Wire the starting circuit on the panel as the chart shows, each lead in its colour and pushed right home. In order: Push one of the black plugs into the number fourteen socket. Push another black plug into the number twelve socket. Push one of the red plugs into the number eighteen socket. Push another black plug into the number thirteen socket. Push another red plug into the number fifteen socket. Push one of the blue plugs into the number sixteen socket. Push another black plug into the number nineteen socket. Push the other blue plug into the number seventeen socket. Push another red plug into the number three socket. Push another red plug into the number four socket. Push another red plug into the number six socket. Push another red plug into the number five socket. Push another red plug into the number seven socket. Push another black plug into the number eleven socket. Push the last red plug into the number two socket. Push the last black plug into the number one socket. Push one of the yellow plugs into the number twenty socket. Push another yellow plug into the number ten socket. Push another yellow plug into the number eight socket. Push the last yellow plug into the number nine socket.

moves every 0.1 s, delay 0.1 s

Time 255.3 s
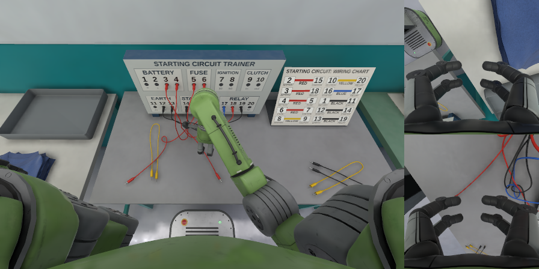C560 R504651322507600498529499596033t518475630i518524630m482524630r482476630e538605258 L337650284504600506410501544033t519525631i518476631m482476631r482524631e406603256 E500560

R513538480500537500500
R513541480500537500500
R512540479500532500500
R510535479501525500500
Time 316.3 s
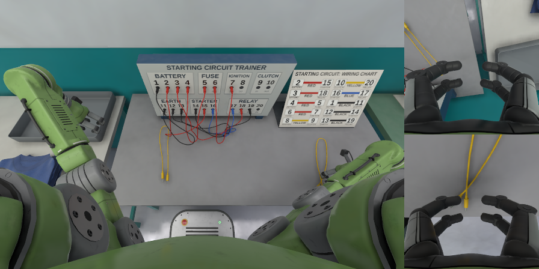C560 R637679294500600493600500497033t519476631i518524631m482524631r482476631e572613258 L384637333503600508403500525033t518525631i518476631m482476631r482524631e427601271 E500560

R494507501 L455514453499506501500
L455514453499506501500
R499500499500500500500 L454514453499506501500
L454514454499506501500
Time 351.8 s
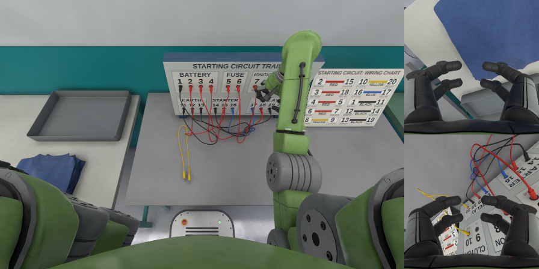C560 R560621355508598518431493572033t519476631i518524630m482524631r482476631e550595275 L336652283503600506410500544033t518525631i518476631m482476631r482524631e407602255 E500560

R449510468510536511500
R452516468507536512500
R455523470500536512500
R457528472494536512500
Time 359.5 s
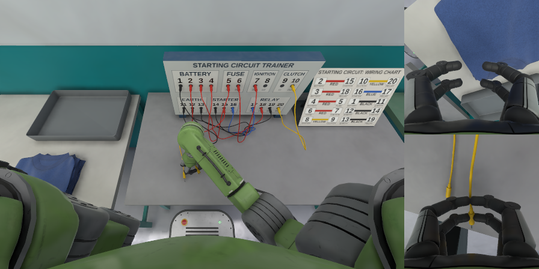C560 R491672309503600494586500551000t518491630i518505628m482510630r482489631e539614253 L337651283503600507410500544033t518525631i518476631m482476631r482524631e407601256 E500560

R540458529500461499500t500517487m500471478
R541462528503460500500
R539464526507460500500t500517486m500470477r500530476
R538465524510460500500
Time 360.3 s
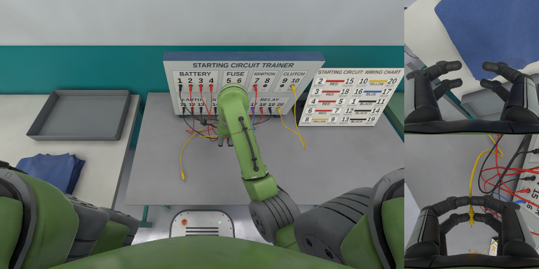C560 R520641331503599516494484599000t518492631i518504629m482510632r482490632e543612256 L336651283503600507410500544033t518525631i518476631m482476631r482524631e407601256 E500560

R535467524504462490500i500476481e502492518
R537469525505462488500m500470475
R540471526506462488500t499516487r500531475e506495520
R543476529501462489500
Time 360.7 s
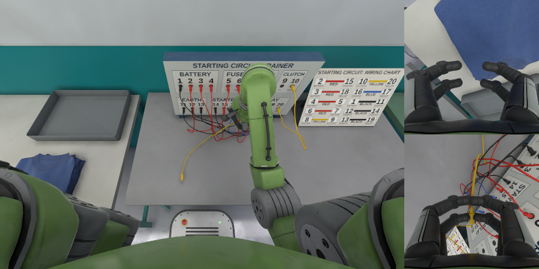C560 R535628342504596526442481579000t519494630i518503628m482510632r482490632e544611262 L336651283503600507410500544033t518525631i518476631m482476631r482524631e407601256 E500560

R547481531494462489500
R553490528493462489500e516482536
R555499521495464491500e519489525
R544514513494467495500
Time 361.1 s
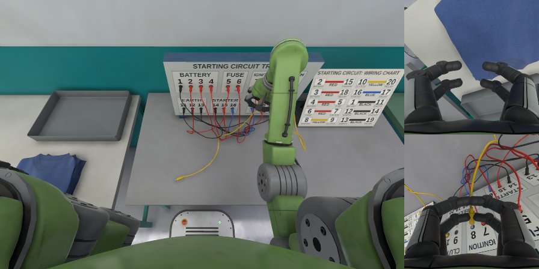C560 R553621354504597524407495538000t518494630i518503628m482510632r482490632e549604276 L336652283503600507410500544033t518525631i518476631m482476631r482524631e407602256 E500560

R529525511491472497500
R514529519490482499500
R504524529491493500500
R500515529495499500500
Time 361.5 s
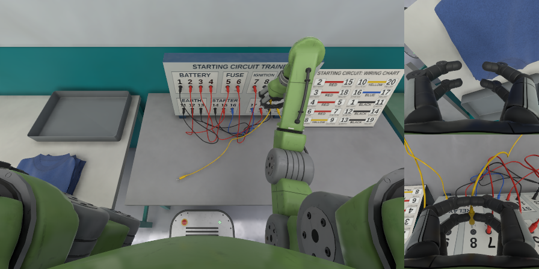C560 R566630361501599514400501500000t518494630i518503628m482510632r482490632e554604285 L336652283503600507410500544033t518525631i518476631m482476631r482524631e407602256 E500560

R499506522
R499501510
Re499482496
hold
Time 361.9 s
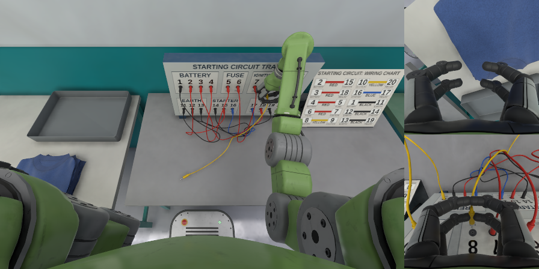C560 R566633369500600508400501498000t518494630i518503628m482510632r482490632e555602294 L336653282503600506410500544033t518525631i518476631m482476631r482524631e407602254 E500560

Re498481494
hold
hold
R501501500
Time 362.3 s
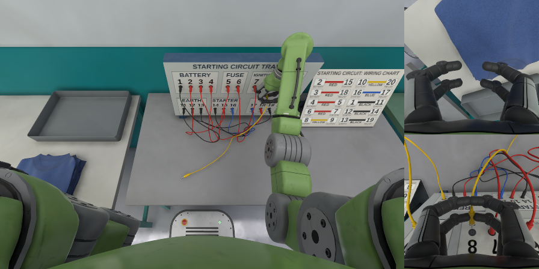C560 R566633370501600509400501499000t518494630i518503628m482510632r482490632e555603295 L336652283503600507410500544033t518525631i518476631m482476631r482524631e407602255 E500560

R501501500
R501500499
hold
hold
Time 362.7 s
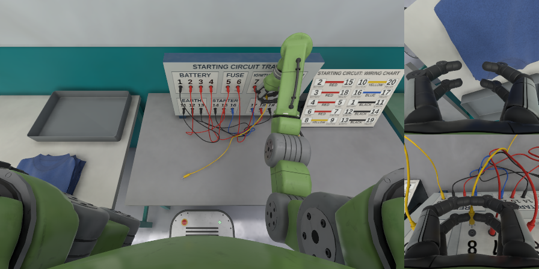C560 R566634370501600509400501499000t518494630i518503628m482510632r482490632e555603294 L336652283503600507410500544033t518525631i518476631m482476631r482524631e407602255 E500560

hold
hold
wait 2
R501499499
R501498501
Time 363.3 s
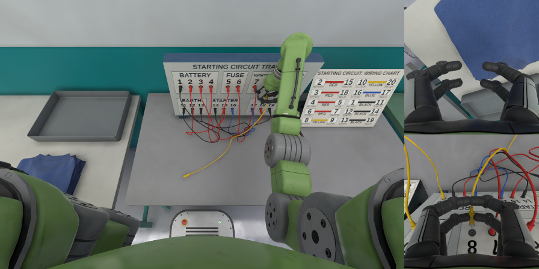C560 R566634370501600509400501499000t518494630i518503628m482510632r482490632e555603294 L336652283503600507410500544033t518525631i518476631m482476631r482524631e407602255 E500560

R501497504
R501497506
R501498507e501492506 Le500501500
R501499508e501492507
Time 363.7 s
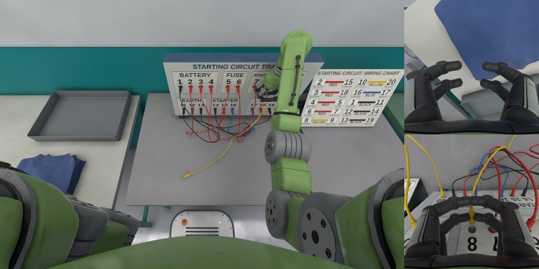C560 R566633372501600509400501499000t518494630i518503628m482510632r482490632e555602296 L336653283503600507410500544033t518525631i518476631m482476631r482524631e407602255 E500560

R501498508e501493508
R501499505e501497506
Re500498503
Rm500469475
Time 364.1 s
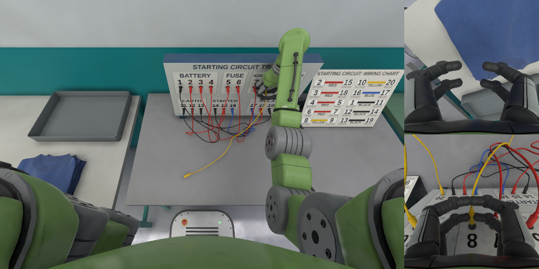C560 R566633375501600509400501499000t518494630i518503628m482510632r482490632e555600299 L336653283503600507410500544033t518525631i518476631m482476631r482524631e407603256 E500560

hold
hold
R501498503
R501497506
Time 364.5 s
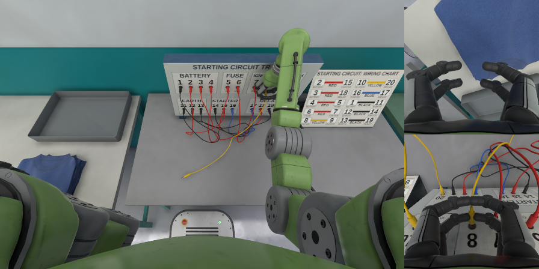C560 R566634375501600509400501499000t518494630i518503628m482510632r482490632e555600299 L336653283503600507410500544033t518525631i518476631m482476631r482524631e407603256 E500560

R501497510
R500497511
R500498510
R501499508
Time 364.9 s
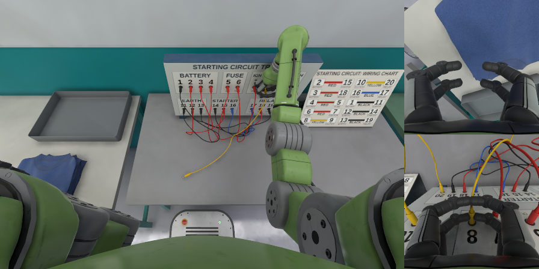C560 R566633379501600509400501499000t518494630i518503628m482510632r482490632e555598302 L336653283503600507410500544033t518525631i518476631m482476631r482524631e407603257 E500560

R501498506501500501500
hold
hold
R501499503m500470475
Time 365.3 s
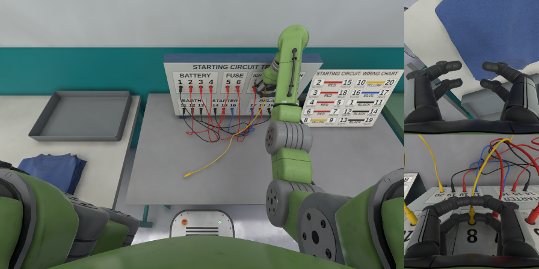C560 R566633379500600509400500498000t518494630i518503628m482510632r482490632e556598303 L336653284503600507410500544033t518525631i518476631m482476631r482524631e407603257 E500560

R501499500t500510491i500484488m500477482r500524482
R500499499t500499498i500500498m500492493r500508493
R500497497t500491501i500511502m500504498r500495498
R500491491t500491502i500513503m500506499r500493499
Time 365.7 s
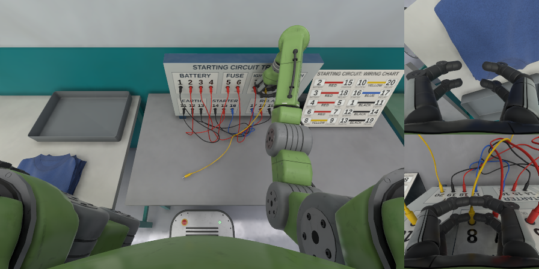C560 R566633377500600509400500498000t518492629i518503628m482510631r482490632e555598301 L336653283503600507410500544033t518525631i518476631m482476631r482524631e407603255 E500560

R501484481t500494501i500511503m500507499r500493499
R502479467504498499500t501497500m500505500r500496500
R501478456507495499500m500502500r500499500
R498481449509489498500r500501500
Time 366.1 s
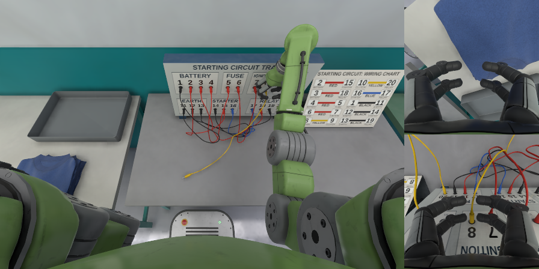C560 R566627368501599513400501497015t518484630i518515631m482517630r482483630e555598293 L336653282503600506410500544033t518525631i518476631m482476631r482524631e407602254 E500560

R492486450509483497500m500499500
R475494466506478497500
R457501482501475498500t500497500i500503500m500502500r500497500
R448508483498472498500t500492500i500509500m500508500r500492500e485501480 Le500501500
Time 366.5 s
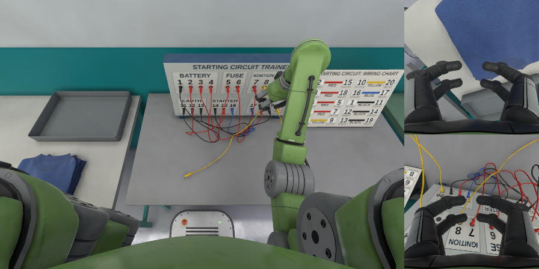C560 R559622353500597525404507473016t519483630i518516631m482516630r482484630e552604276 L336653283503600507410500544033t518525631i518476631m482476631r482524631e407603256 E500560

R448514474498470498500
R452521467496469498500
R454526465494468498500
R456531466492467498500r500499500
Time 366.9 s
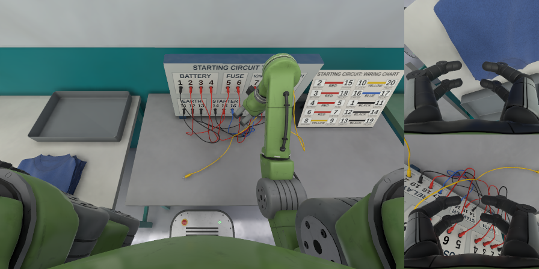C560 R538629342494598520424509436032t519476630i518524631m482524630r482476630e547607265 L336654283503600506410500544033t518525631i518476631m482476631r482524631e407603255 E500560

R457535469492466498500
R457537471492466498500
R457537471492467498500e494511489 Le500501500
R457537469495468498500e496510487
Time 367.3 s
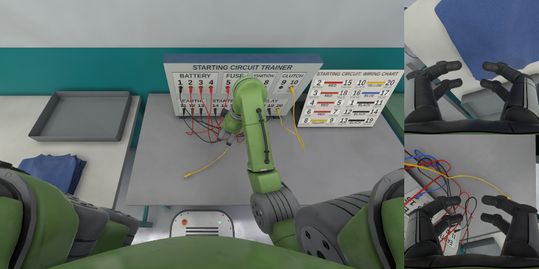C560 R520642330492599507461503408033t519475630i518525631m482524630r482476630e543613259 L336653283503600507410500544033t518525631i518476631m482476631r482524631e407603256 E500560

R458537469498469500500e498511484
R459538470500470501500e499515486 Le500496500
R461539471500472501500
R463542475500474501500
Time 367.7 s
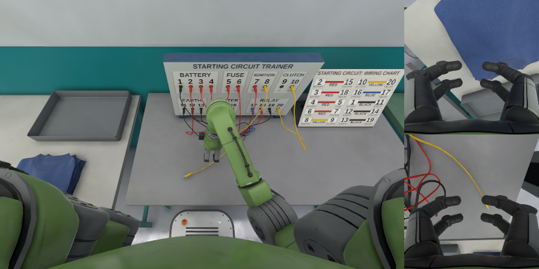C560 R503657318493600500504500400033t519475630i518525631m482524630r482476630e542616253 L337652283503600507410500544033t518525631i518476631m482476631r482524631e407602256 E500560

R466545479500477501500
R472542482500481501500
R478535484500486501500
R485524487501492501500
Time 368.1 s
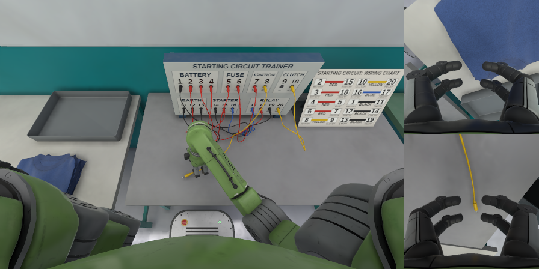C560 R490674309494600497534499406033t519475630i518525631m482524630r482476630e541625251 L337652283503600507410500544033t518525631i518476631m482476631r482524631e407601255 E500560

R491516490
R496507494
hold
R501500499
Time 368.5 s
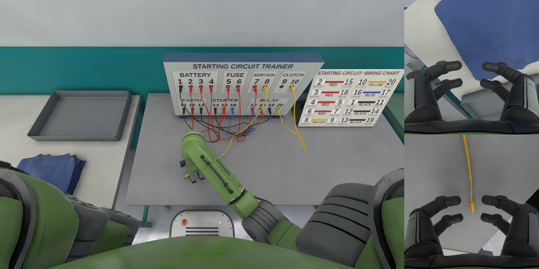C560 R486680306493600498539500408033t519475630i518525631m482524630r482476630e541628250 L337652283503600507410500544033t518525631i518476631m482476631r482524631e407601256 E500560

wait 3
R501499499
R501498498
hold
R501499499
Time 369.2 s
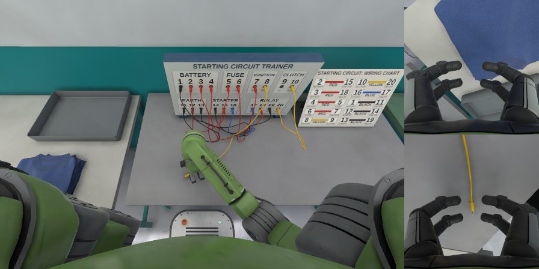C560 R486680306493600497538500408033t519475630i518525631m482524630r482476630e541628250 L337652283503600507410500544033t518525631i518476631m482476631r482524631e407601256 E500560

hold
hold
R500509499500498500500t500506500i500495500m500495500r500505500
R499517499500495500500
R499521499500494500500i500495500r500505500
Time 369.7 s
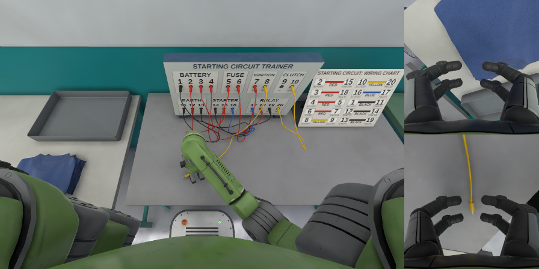C560 R486682306493600497540500408028t519478630i518523631m482522630r482478630e541628250 L337652283503600507410500544033t518525631i518476631m482476631r482524631e407601256 E500560

R499520500500494500500t500500499i500497499m500497499r500503499
R500518499500496500500t500505497i500489495m500490495r500510495
R500515499t500501500i500496500m500496500r500503500
R501511499t500502501i500498501r500502501
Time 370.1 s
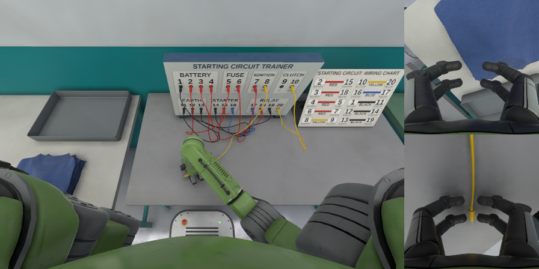C560 R485690306494600496546499411016t519483628i518515628m482515628r482485628e541630251 L337652283503600507410500544033t518525631i518476631m482476631r482524631e407601256 E500560

R501507499t500498502i500501502m500501502r500499502
R501504499t500503499i500493498m500494498r500506498
Rt500507497i500487494m500487493r500513493
Rt500513494i500480489m500480488r500520488
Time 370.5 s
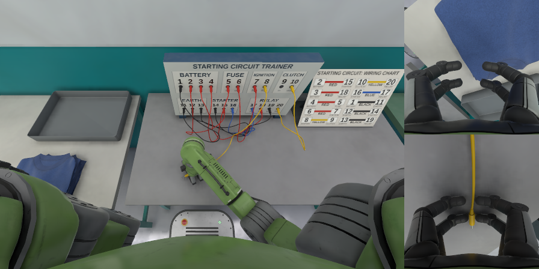C560 R485693306494600497546500411011t519485628i518512628m482512629r482488629e541631251 L337652283503600507410500544033t518525631i518476631m482476631r482524631e407601256 E500560

Rt500516492i500478485m500477484r500524484
Ri500481488m500476484r500524484
Rt500512494m500476484r500525484
Rt499512494m500475484
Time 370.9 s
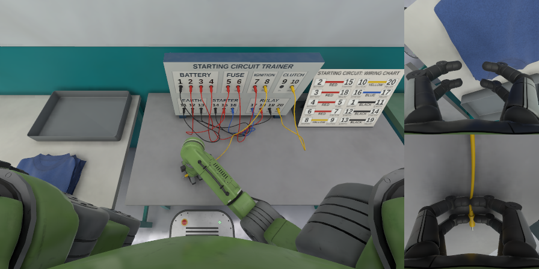C560 R485693306494600497547500411000t519491626i518505626m482510628r482489628e541631251 L337652283503600507410500544033t518525631i518476631m482476631r482524631e407601256 E500560

Rt499513493i500480486m500475483r500526483
Rt500513492m500474482r500527482
Rt500513492i500479485
hold
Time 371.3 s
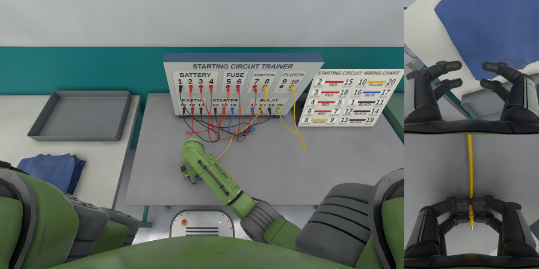C560 R485693306494600497546500411000t518492627i518505627m482510629r482489629e541631251 L337652283503600507410500544033t518525631i518476631m482476631r482524631e407601256 E500560

R502495499t500514492
R501484498i500478485m500473481r500527481
R501469500500503500500t500514490r500528480
R503456501500507500500t500515490i500477483m500472480
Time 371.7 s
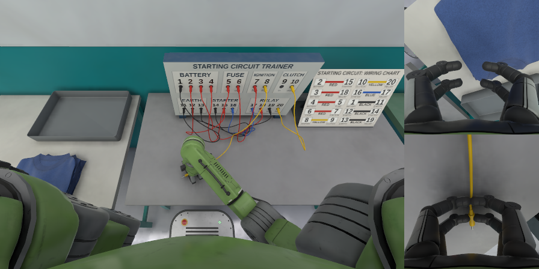C560 R485689305494600497546500411000t518492629i518505628m482510630r482489629e541631250 L337652283503600507410500544033t518525631i518476631m482476631r482524631e407601255 E500560

R511449506500512500500t500516488i500476481r500529479
R522449514499517500500m500472479
R532452522499520500500
R539457527499522500500
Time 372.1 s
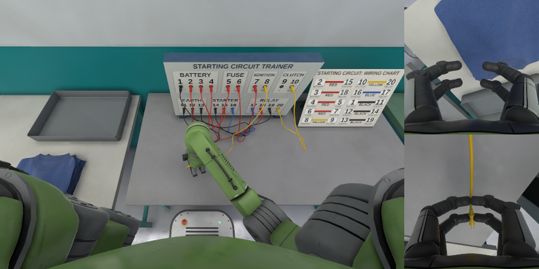C560 R491669310493600498529500404000t518492629i518505629m482510630r482490630e541624251 L337652283503600507410500544033t518525631i518476631m482476631r482524631e407601256 E500560

R542461529500524500500
R544462529500526499500
R544461529500527500500
R544461529502528501500
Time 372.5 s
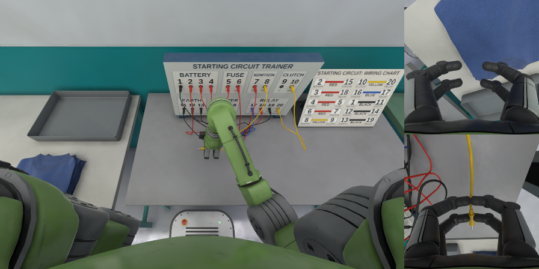C560 R507653321492600500495500400000t518492629i518505629m482510630r482490630e542616254 L336652283503600507410500544033t518525631i518476631m482476631r482524631e407601256 E500560

R544462528505529502500e504485509
R544462528509530503500e505496509 Le500499500
R544462528512530503500e506500508 Le500498500
R544464528512529503500
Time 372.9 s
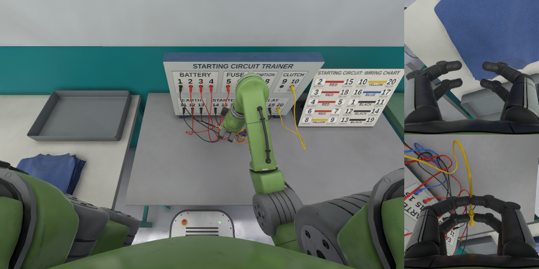C560 R524637334490599513455507411000t518492629i518505629m482510630r482490630e544609258 L336652283503600507410500544033t518525631i518476631m482476631r482524631e407601256 E500560

R545467529510529503500
R547472531505529503500
R549478533499528502500e510483534
R552485535494527502500m500471478e513477543 Le500500500
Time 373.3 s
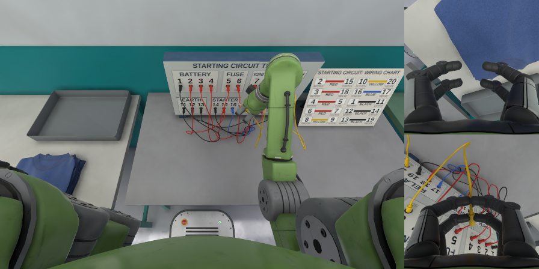C560 R542624347493596526423511437000t518492630i518505629m482510630r482490630e547606264 L336652283503600507410500544033t518525631i518476631m482476631r482524631e407600256 E500560

R555491529492527502500
R559496518495526502500r500530478
R561500500498524501500
R560503483500522500500t500517487i500475480
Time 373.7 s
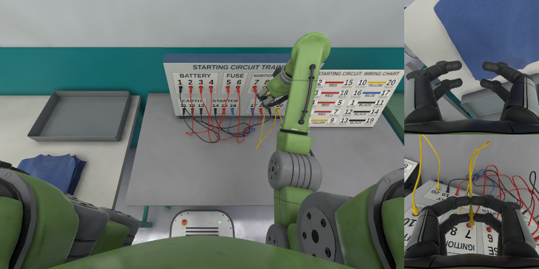C560 R565623357498598518405504469000t518494628i518503628m482510631r482490631e553597278 L336653283503600506410500544033t518525631i518476631m482476631r482524631e407601255 E500560

R550510486498520500500t500515489r500530477
R538521507494518501500
R524527529492513502500
R511525539494507502500
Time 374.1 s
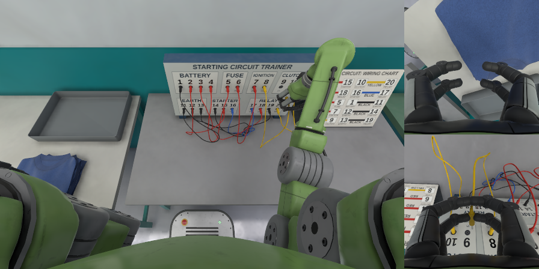C560 R584628357500599513400501496000t518494628i518503628m482510631r482490631e560597281 L336653283503600507410500544033t518525631i518476631m482476631r482524631e407602257 E500560

R502517535
R499508525
R499501513501499499500
hold
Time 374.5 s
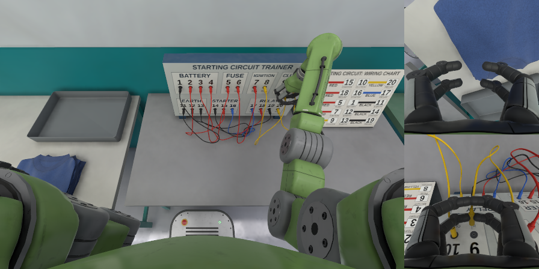C560 R585634368499600508400499500000t518494628i518503628m482510631r482490631e563595292 L336653282503600506410500544033t518525631i518476631m482476631r482524631e407601254 E500560

R499499500
hold
hold
hold
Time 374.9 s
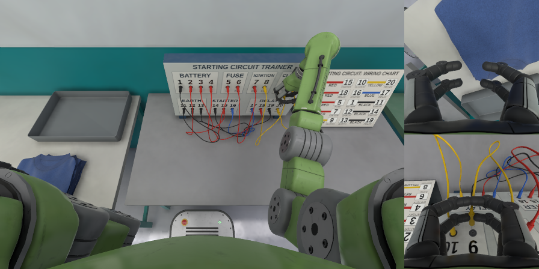C560 R585634370500600509400500499000t518494628i518503628m482510631r482490631e563595295 L336653283503600507410500544033t518525631i518476631m482476631r482524631e407601255 E500560

hold
R500500499
hold
hold
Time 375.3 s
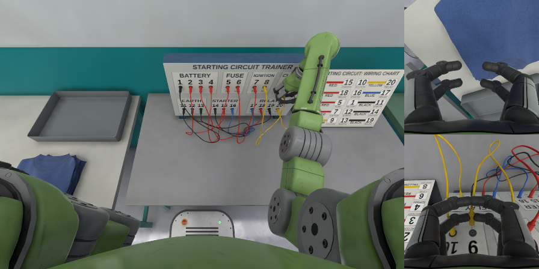C560 R585634370500600509400500499000t518494628i518503628m482510631r482490631e563595294 L336653283503600507410500544033t518525631i518476631m482476631r482524631e407601255 E500560

R501499499
hold
hold
hold
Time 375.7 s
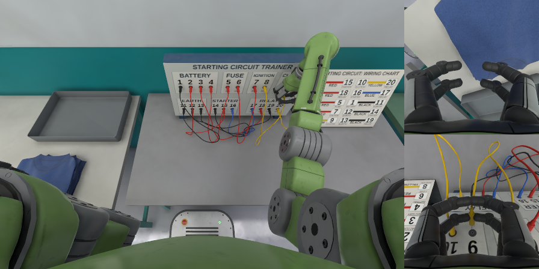C560 R585634370500600509400500499000t518494628i518503628m482510631r482490631e563595294 L336653283503600507410500544033t518525631i518476631m482476631r482524631e407601255 E500560

hold
R501498501
R500498504
R500498506
R501500506
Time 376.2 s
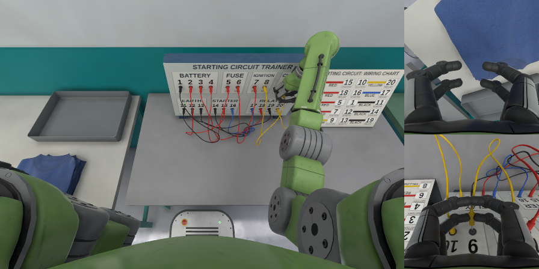C560 R585634371500600509400500499000t518494628i518503628m482510631r482490631e563595295 L336653283503600507410500544033t518525631i518476631m482476631r482524631e407601255 E500560

R501499507
R500498508
hold
R501499502
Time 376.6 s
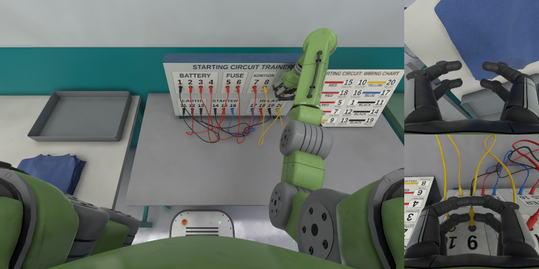C560 R585634374500600509400500499000t518494628i518503628m482510631r482490631e564593298 L336653283503600507410500544033t518525631i518476631m482476631r482524631e407601255 E500560

hold
hold
hold
R501498503
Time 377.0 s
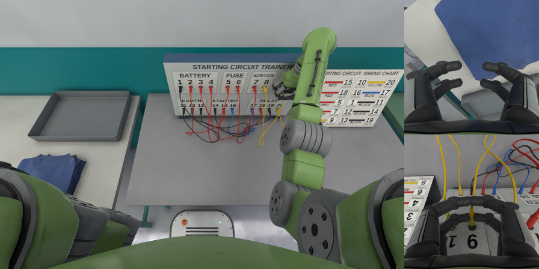C560 R585634375500600509400500499000t518494628i518503628m482510631r482490631e564593299 L336653283503600507410500544033t518525631i518476631m482476631r482524631e407601256 E500560

R501497506
R501497510
R500497512
R500498511m500470476
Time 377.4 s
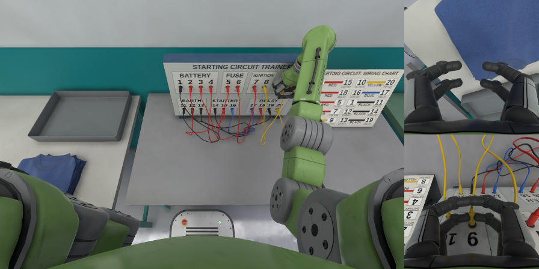C560 R585633377500600508400500499000t518494628i518503628m482510631r482490631e564592301 L336653283503600507410500544033t518525631i518476631m482476631r482524631e407602256 E500560

R500499508r500530476
hold
hold
hold
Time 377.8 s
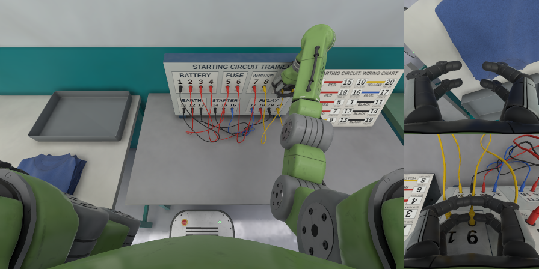C560 R585633379500600508400500499000t518494628i518503628m482510632r482490631e564591303 L336653284503600507410500544033t518525631i518476631m482476631r482524631e407602257 E500560

hold
hold
hold
R500499503t500513491i500480484m500472479r500527479
R500499501t500504496i500492493m500484489r500515489
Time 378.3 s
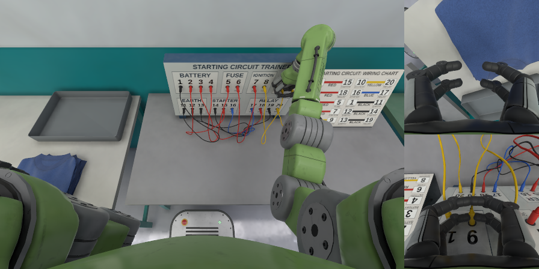C560 R585633379500600508400500499000t518494628i518503628m482510632r482490631e564592303 L336653284503600507410500544033t518525631i518476631m482476631r482524631e407602257 E500560

R500499500t500494501i500507500m500500497r500500497
R500498498t500490503i500512502m500506499r500494499
R501494492t500492502i500513503m500507499r500494499
R501488483r500494500
